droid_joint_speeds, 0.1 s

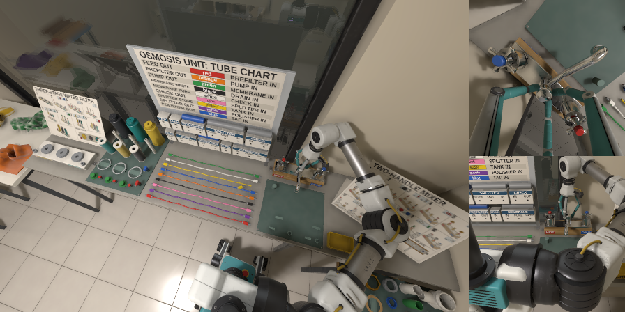R joints 89 33 -77 73 -98 98 109, 644 -140 94, 3 1 -100, -34 94 0, 25, tips 0 -24 199, 8 12 197, -15 12 198. Torso joints 311. Base. Camera 100 20 974, 47 19 -86, 36 -93 0

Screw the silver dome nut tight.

[-0.02, 0.01, 0.03, 0.02, -0.04, 0.00, 0.74, 0.95, 0.000, 0.000, 0.000, 0.024, -0.006, 0.010, -0.023, 0.001, 0.007, 0.000, 0.000, 0.000, 0.00]
